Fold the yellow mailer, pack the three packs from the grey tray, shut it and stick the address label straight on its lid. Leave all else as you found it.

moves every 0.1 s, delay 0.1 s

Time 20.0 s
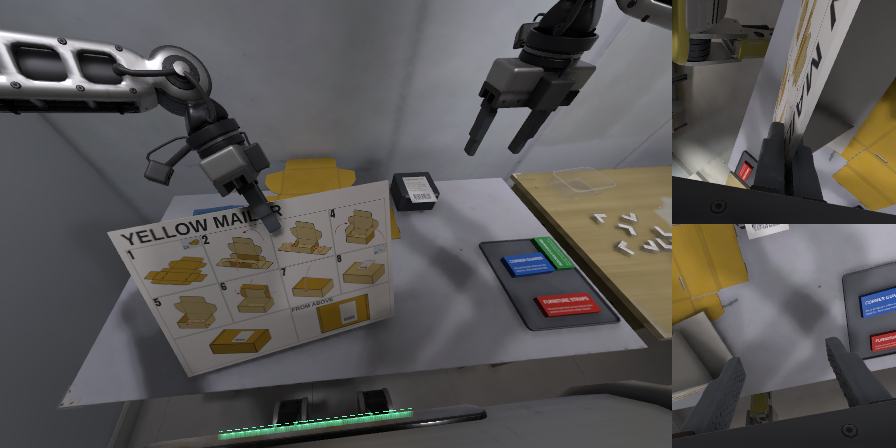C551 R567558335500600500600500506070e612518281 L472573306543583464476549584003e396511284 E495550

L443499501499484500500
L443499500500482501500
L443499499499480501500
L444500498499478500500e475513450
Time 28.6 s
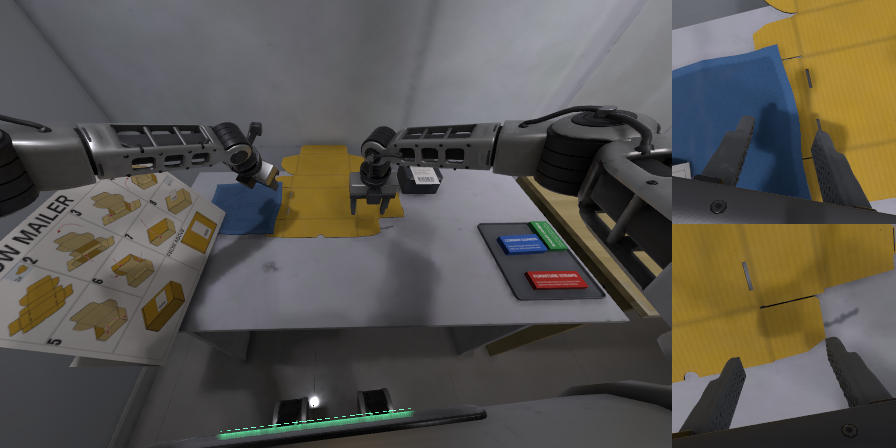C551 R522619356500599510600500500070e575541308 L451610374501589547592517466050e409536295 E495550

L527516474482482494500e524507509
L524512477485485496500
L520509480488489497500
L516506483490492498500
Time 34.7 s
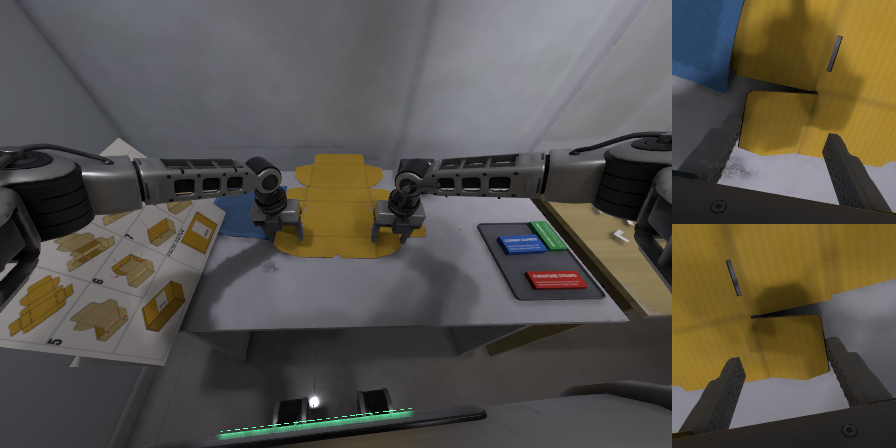C551 R536629339494600500600507496070e591544299 L465630342507600499600493496070e414545296 E495550

R504525500 L496525500
R497518500500500501500 L503518500500500499500
R493503500500500502500 L508502500500500498500
R491489501500500503500 L509489500500500497500
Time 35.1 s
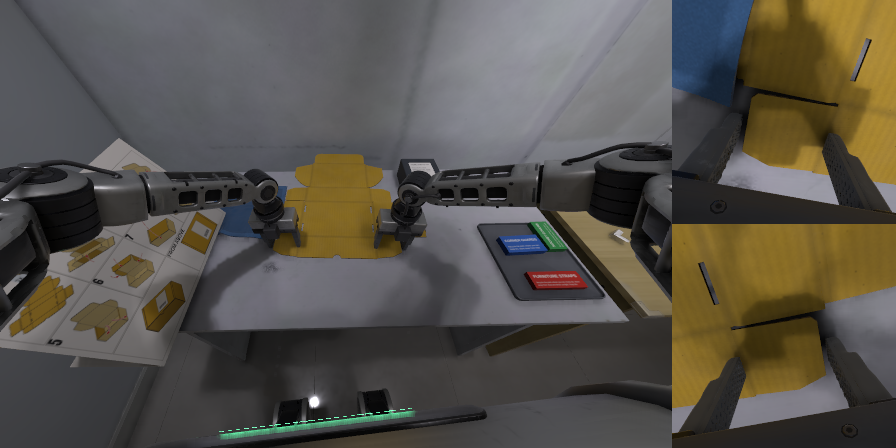C551 R538637339493600500600507496070e591547299 L463637341508600499600492496071e415550295 E495550

R489482500500500505500 L511482500500500496500
R482478500501500506500 L518479499500500495500
R476478500501500506500 L525478499500500494500
R467483500500500506500 L533483499500501493500
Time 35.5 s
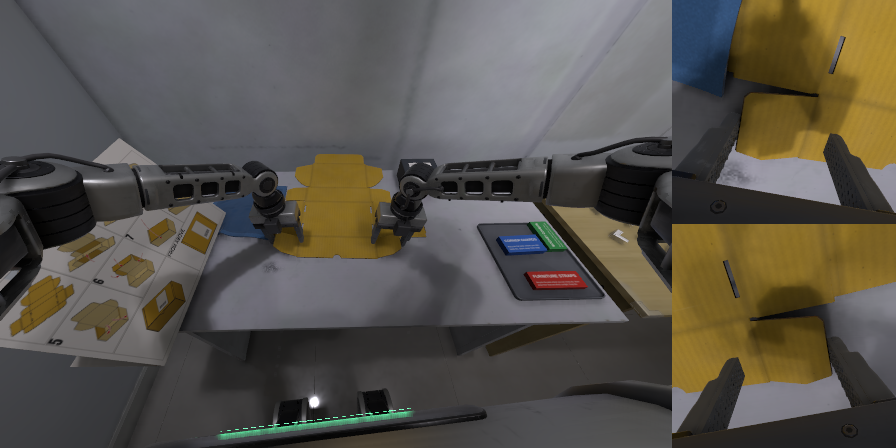C551 R535631339489599501599511496073e592545299 L466631342511599499599489497073e414547296 E495550

R462490500500499506478 L538490498500501494477
R471496501500500505500 L530496499500500495500e511500504
R477499501500500507477 L524499499500500493470e507502502
R480506500500500509500 L519506499500500491500
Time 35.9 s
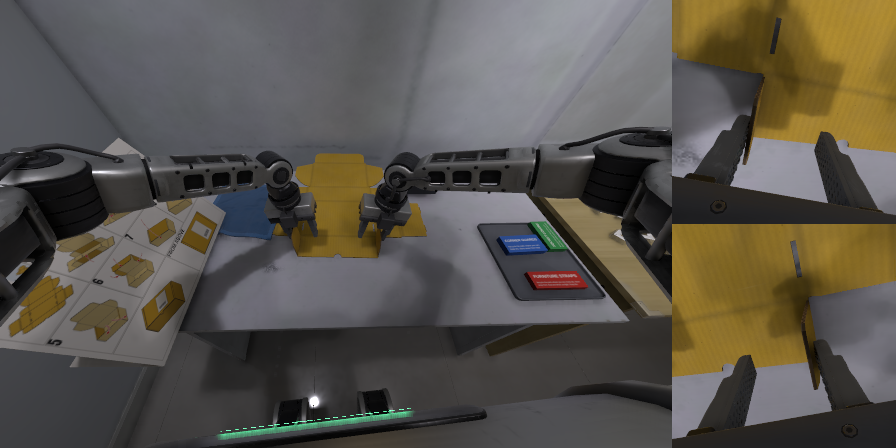C551 R522625340482598501598518496051e588544302 L479625341518598499598482496050e418546297 E495550

R483512501501500509495 L518513500500500491494
R487519500500500508500 L514519500500500492500
R490522500500500507500 L510521500500500493500
R494518500500500504500 L505518500500500496500
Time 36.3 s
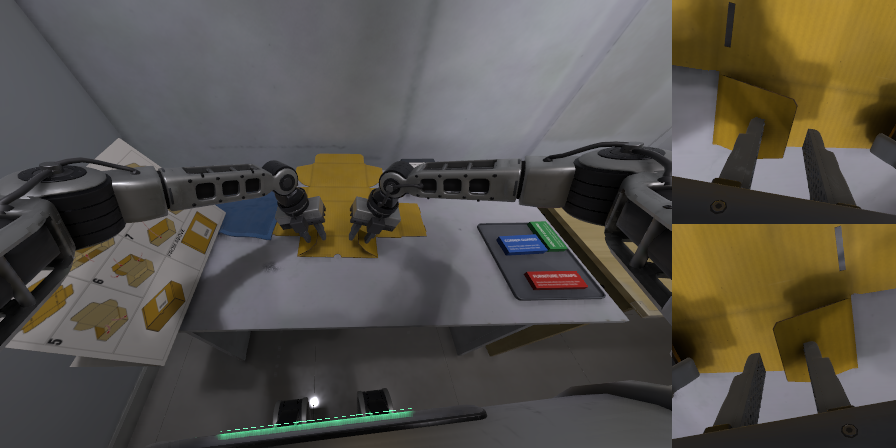C551 R514630340470595501595530496035e586550301 L487630341530595499595470496035e420551297 E495550

R498508500500500501505 L502509500500500499505
R505491500500500496500 L495492500500500504500
R513479500500500490511 L488478500500500510513
R517472500500500487500 L482472501501500513500
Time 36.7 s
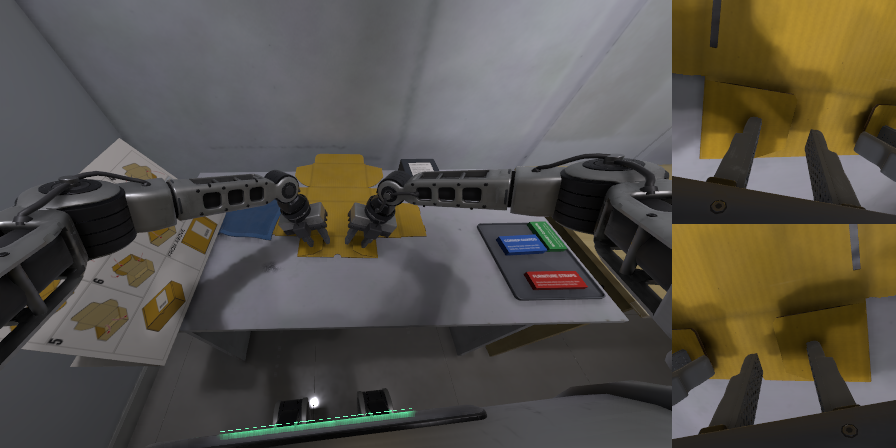C551 R513633340469595501595531496040e585551301 L487633341531595498595469496039e421554296 E495550

R521478499500500485474 L479478500500500515474e502474507
R529497499499500483500 L471497501500500517500e504483505
R533512500499500483500 L468512501500500517500e506494503
R522512500500500489500 L478512501500500511500
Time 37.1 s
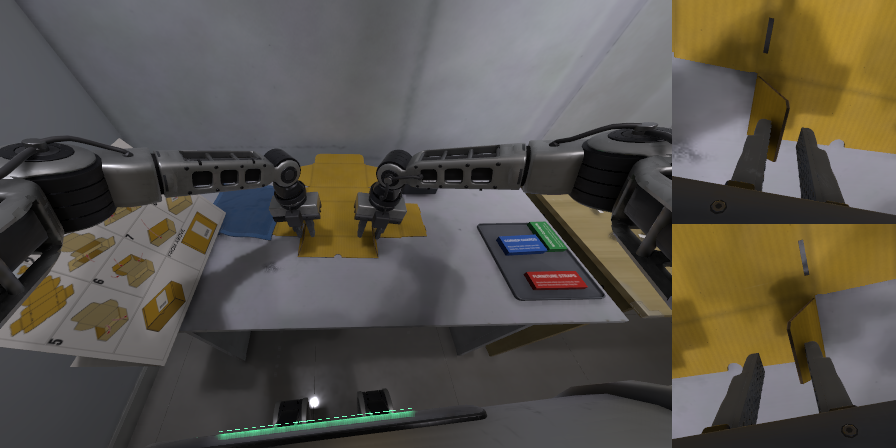C551 R523625339490600501599510496024e585543303 L478625341510600500599490496024e421544299 E495550

hold
L499501499500500501500
hold
R500500500 L500500500
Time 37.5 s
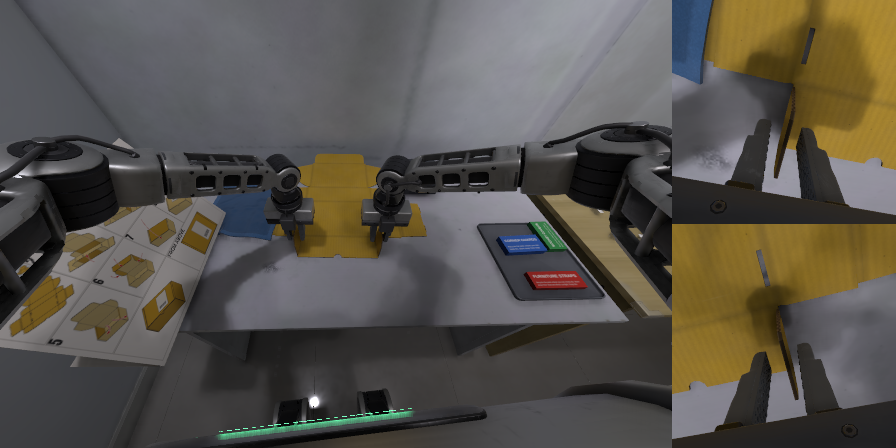C551 R529628339500600500600500496025e584543304 L472628341500600500600500496024e422544299 E495550

hold
hold
R500500500500500500476 L500500500500500500476
hold
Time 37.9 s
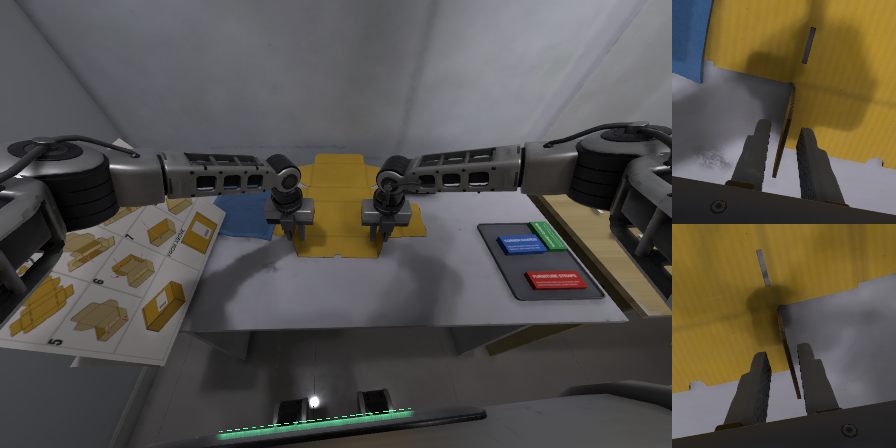C551 R529628339500600500600500496025e584543304 L472628341500600500600500496024e422544299 E495550

hold
hold
R509500498 L508500497
R524501495500499500500 L523500493500499500500
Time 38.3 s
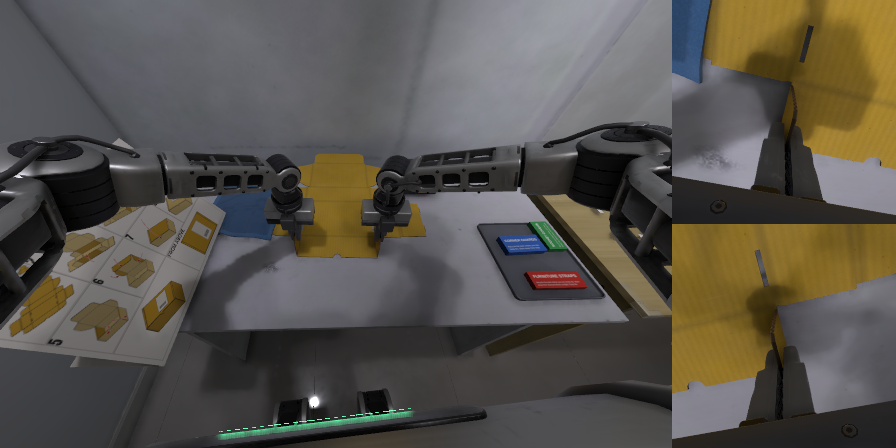C551 R529628339500600500600500496002e584543304 L472628341500600500600500496002e422544299 E495550

R530501490500498499500 L529500486500498500500
R524500483499498499500e521493489 L523500478500497500500
R516500478499498499500e518493490 L515500473
R514500476500498500500 L513500472500498500500
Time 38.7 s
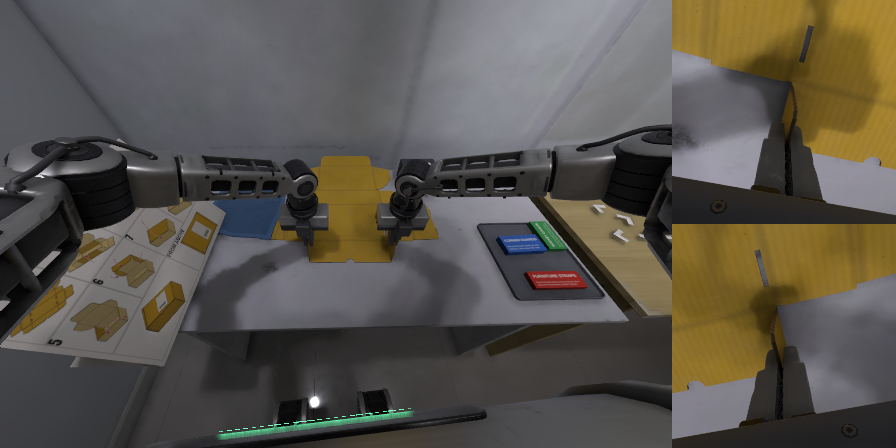C551 R538628335500600500600500499002e593542299 L482628335500600500600500499002e426544300 E495550

R511500475 L510500472
R505500473 L505500472e497496500
R501500471499501499500 L500500472e493494499
R500501471 L499500472
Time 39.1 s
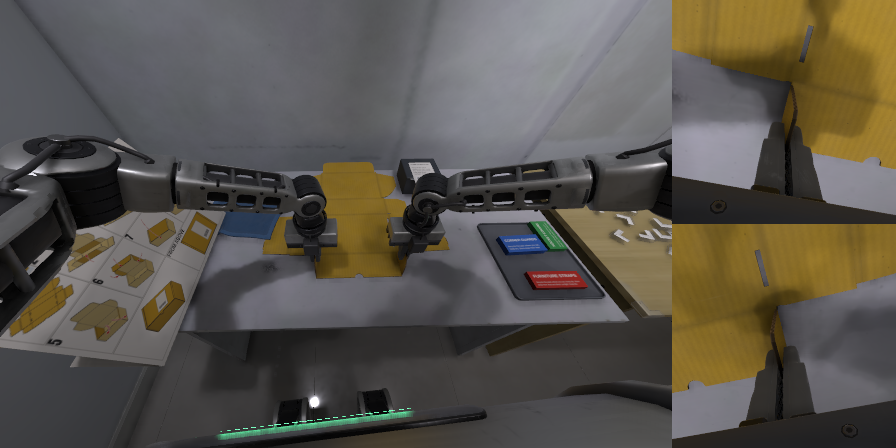C551 R542628324499600501600501501002e600540294 L486628323500600500600500501002e424543300 E495550

R500501471 L499500473500501500500
R500500470 L499500473
R498500471499501500500 L497500474500501500500
R494501474499502500500 L493500477500502501500
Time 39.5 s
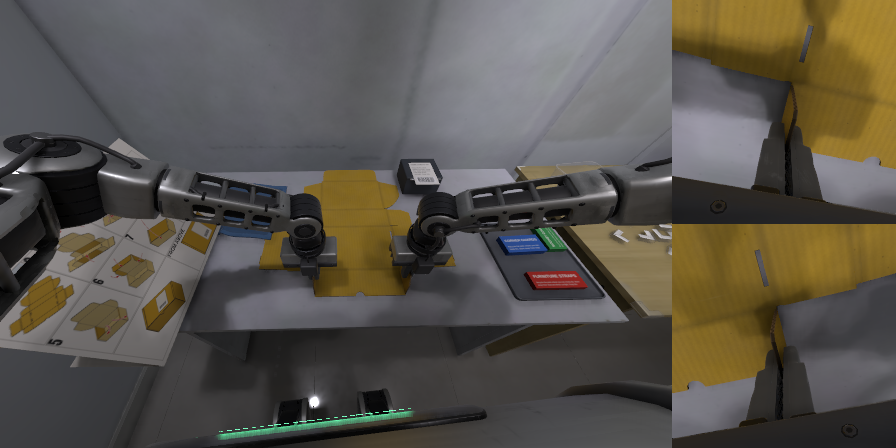C551 R542628311500600501600500500002e604541291 L486628311500600500600500500002e421543299 E495550

R492501476 L491500480
R491500477499502499500 L490500480500502500500e491497497
R493500481 L492500485e493496498
R497500491 L496500493
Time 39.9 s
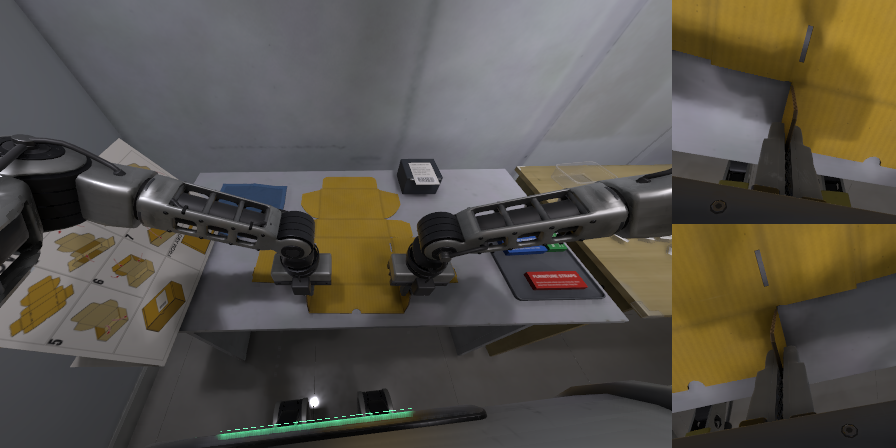C551 R539628300500600500600500497002e604543290 L482628301500600500600500498002e417542298 E495550

L499500499500500501500
hold
R500500500500500500500
hold
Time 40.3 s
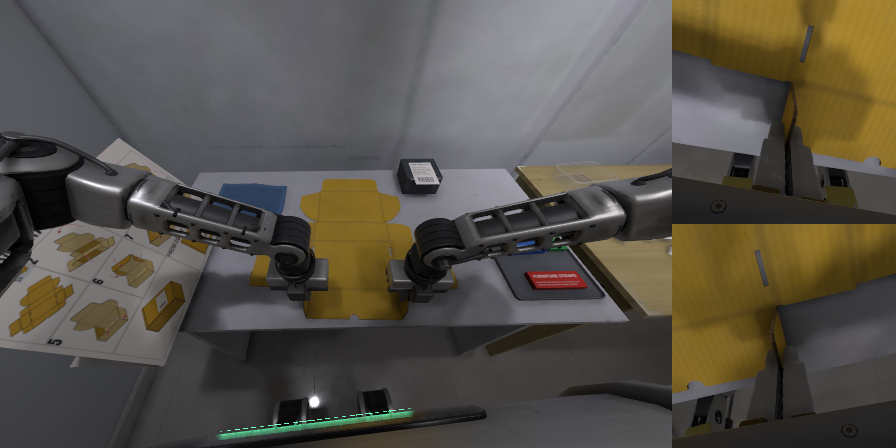C551 R538628298500600500600500497002e603543291 L481628300500600499600500497002e416541297 E495550

hold
R488501497500501500500 L488500499500501500500
R478501494500502500500 L478500498500502500500
R483500495 L482500498
R494500498500500499528 L494500499500500501528
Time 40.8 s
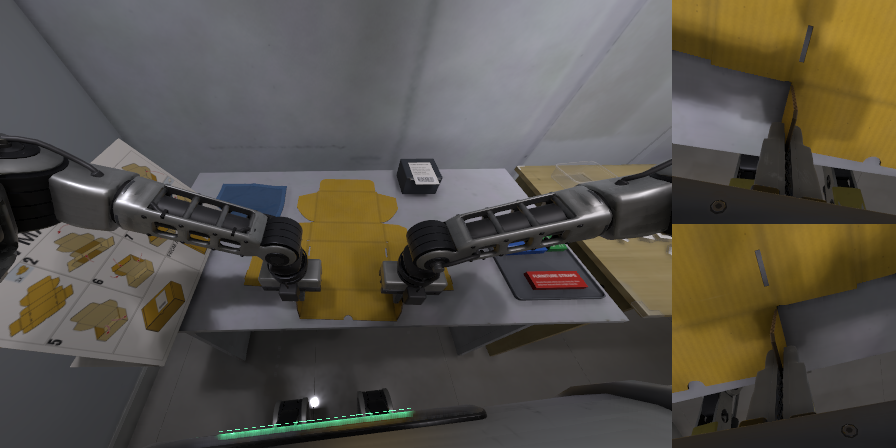C551 R533628297500600500600501495002e600545294 L476628299501600500600499495002e412541296 E495550

R500500500500500500500
R500500500 L500500500
hold
R499498504500500501540 L500498504500500499540
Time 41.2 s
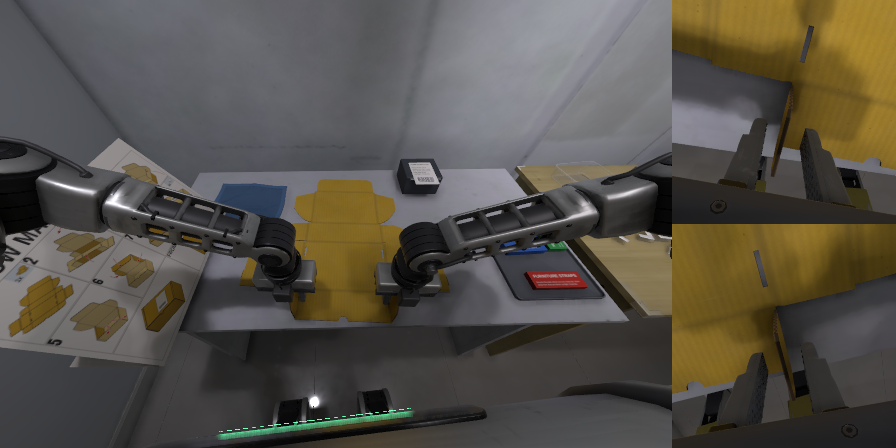C551 R532628296500600500600500495030e598545294 L475628299500600500600500495030e411540295 E495550

R500490523500500504500 L502490523500500496500
R501484544501500506500e509483497 L503483545501500493500
R508492556502500505500e504486499 L496491557502500495500
R516504559503500502500 L488504559503500498500
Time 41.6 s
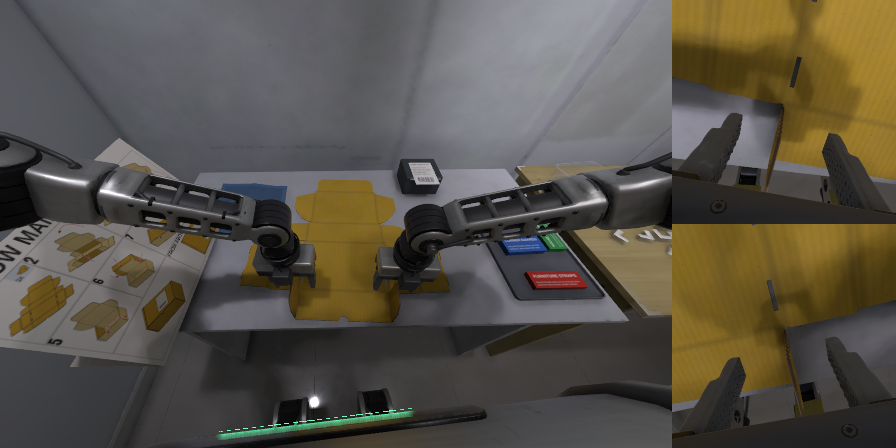C551 R532624306495600501600505495070e600542294 L476624309505600500600495495070e409538295 E495550

R520510559504500500500 L485511560503500499500
R521511559504500500500 L484512560504500500500e513509505
R520511559504500500500 L483511560504500500500e517510506
R519510555504500500500 L485510556504500500500e520513506
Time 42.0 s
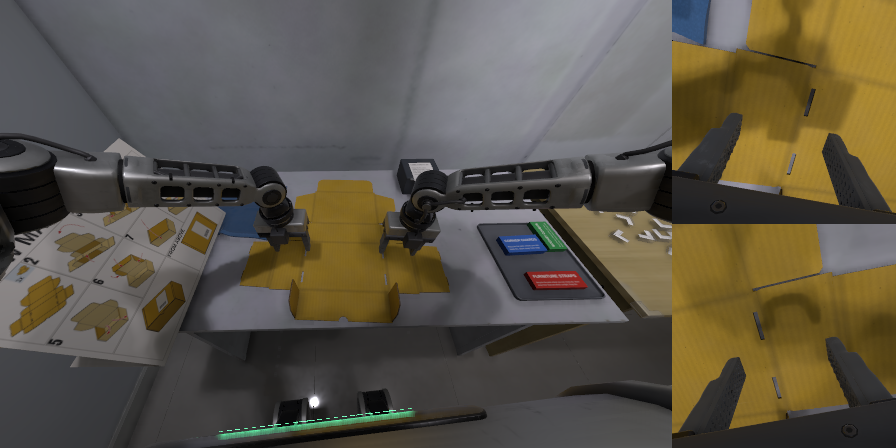C551 R540627332493600506600507495070e599541295 L470627335507600504600493495070e413541296 E495550

R512506534 L491507535
hold
R500499500
L500500500
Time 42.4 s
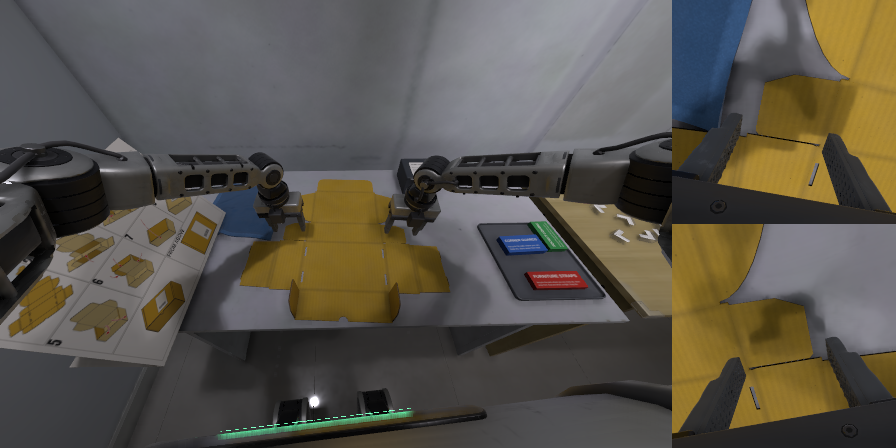C551 R545630347493599509600508495070e596543297 L466630351507599507600493495070e419545298 E495550

hold
hold
hold
hold
R498516501 L502515501
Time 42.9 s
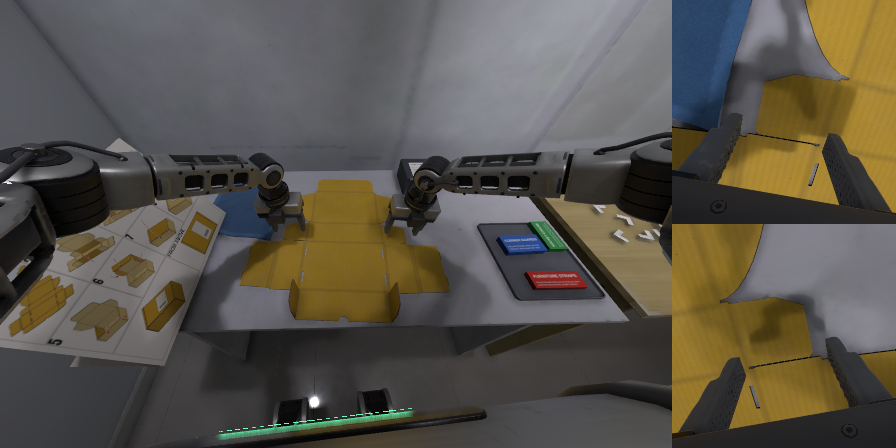C551 R546630347493599509600507495070e596543297 L466630351507599508600493495070e419545298 E495550

R496528502 L504527501
R497522502 L504522501
R497506501 L503507501
R494502501 L506502501
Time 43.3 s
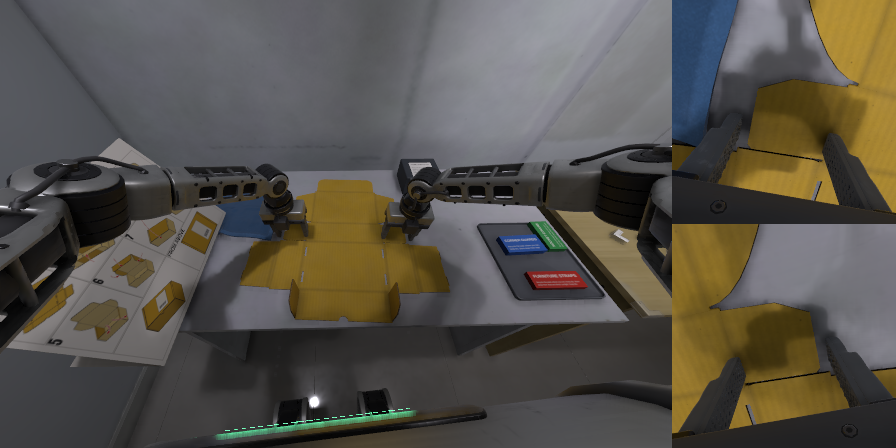C551 R545637348494599509600507495070e593547298 L467637352507599508600494495071e422550298 E495550

R490501501 L510502500
R489498500 L510498500
R494494500 L506494499
R496488500 L505488500
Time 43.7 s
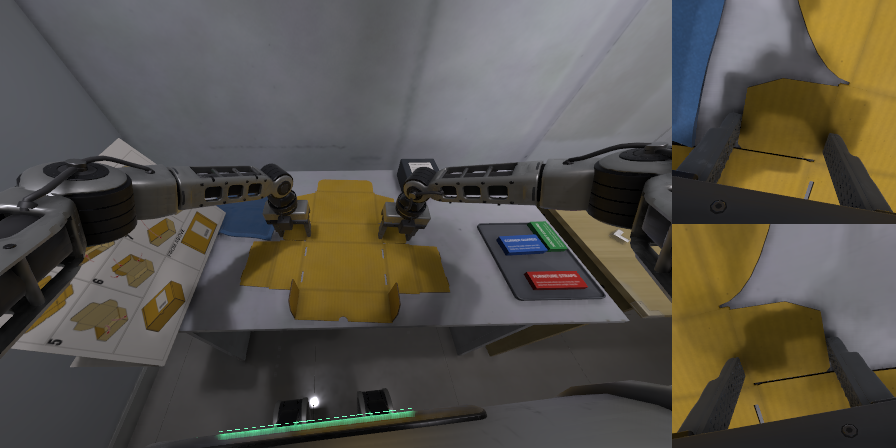C551 R542637347494599509600506495072e591547299 L469637351506600508600495495072e424550298 E495550

R494484500 L506485500
R492483501 L508484500e499488502
R492485501 L508485499
R500491500 L501491499
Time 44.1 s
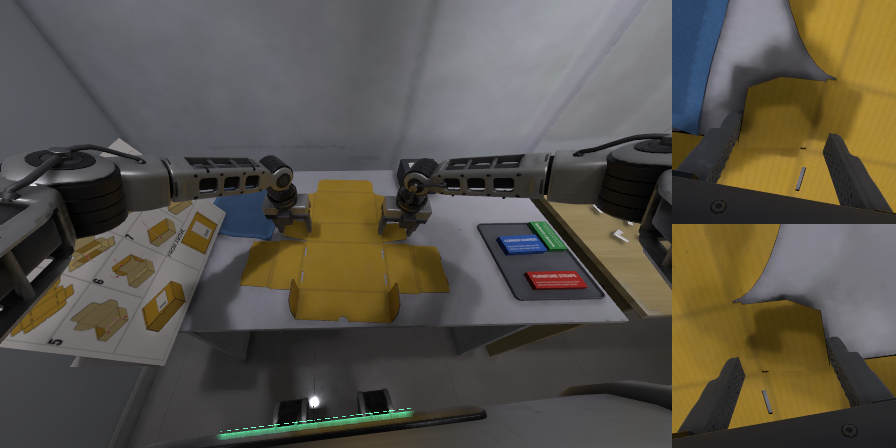C551 R541631348494599509600506495072e592545299 L470631351506599508600494495072e423547299 E495550

R509501499 L491501500
R510515499 L490515501
R504525500 L496525500
R497518501 L503518499500501499500
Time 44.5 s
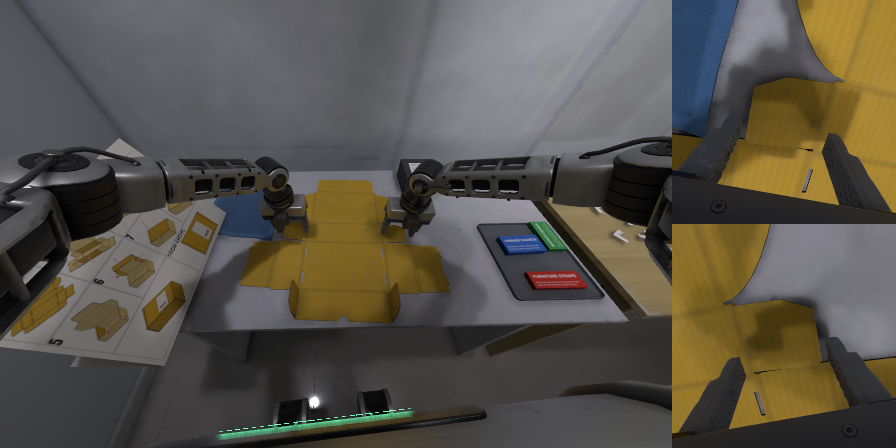C551 R544634347493599509600507495070e594545298 L468634351507599508600493495070e421547298 E495550

R493503500500500502500 L507502500500500498500
R491489500500500504500 L509489500500500496500
R489482500500499504500 L511483500500501495500
R482478501501499505500 L518479499500501495500
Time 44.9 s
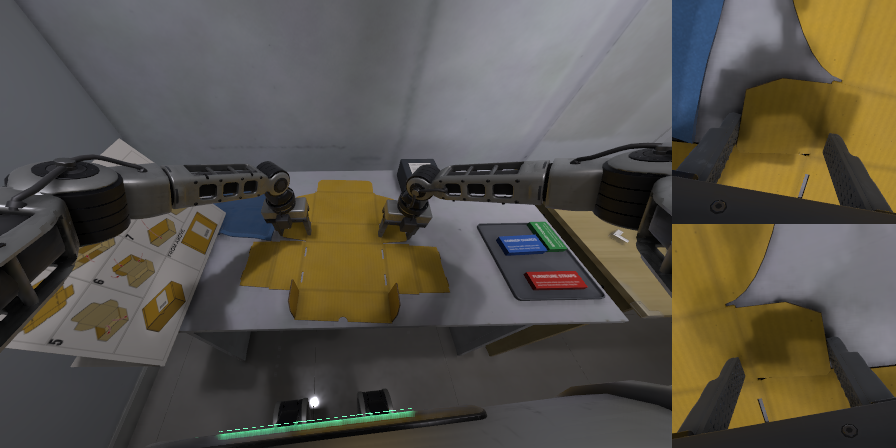C551 R542635348491599509599510495072e592547298 L470634351510599508599490495072e422550298 E495550

R475478501501499506500 L525478499500501494500e503489504
R467482501500499506500 L533483498500501494500
R464489501500499506478 L535490498500501495479
R471495501500499506500e488500507 L528494499500500495500
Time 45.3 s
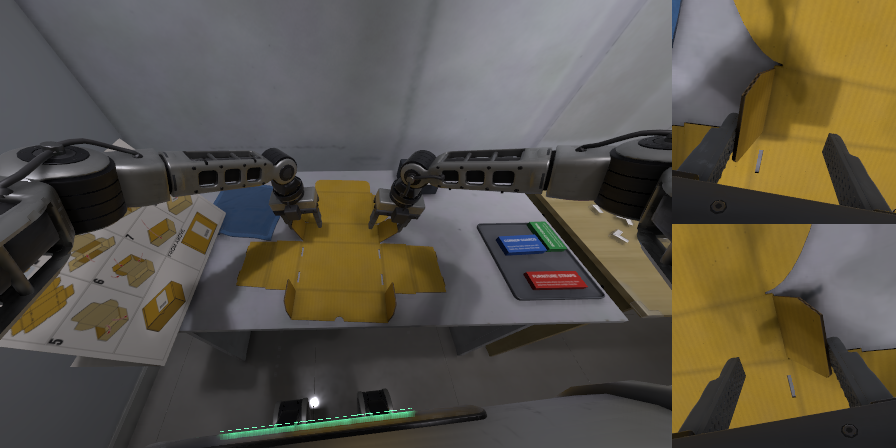C551 R532626348485598509599516496071e592544299 L480626351517598507598484494066e423545299 E495550

R477500500500499507471 L523498499500501493489
R480507501500499508500 L520506499499501492500
R483513501501499509495 L517513500499500492495
R486519500501500508500 L514519500500501492500
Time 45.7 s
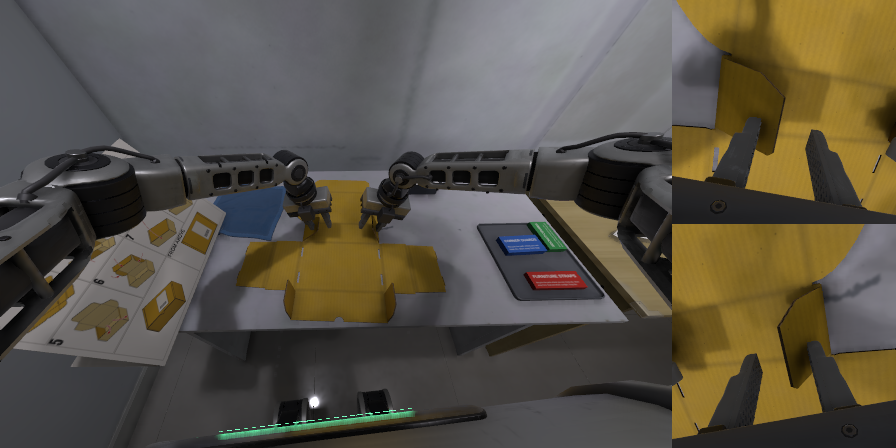C551 R522627349474596509597526497035e588546301 L490627350526596506596474493035e427548299 E495550

R490521500500500507500 L510521500500501493500
R494517500 L505518500500500495500
R499509500500500501505 L501509500500500499505
R505492500500500496500 L495493500501500505500
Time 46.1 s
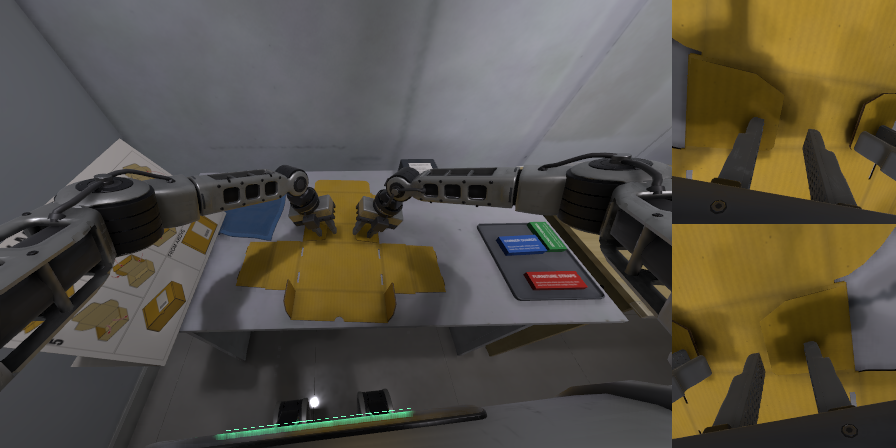C551 R518634349467594510594534498036e586552301 L493634350535594506594466493035e429555298 E495550

R513478500500501490510 L488480500500499510513e496477507
R517471500500501487500 L483473501501498513500e496470508
R521476496498501485520 L479476498500499515520
R527487482494501487500 L472486484495499513500
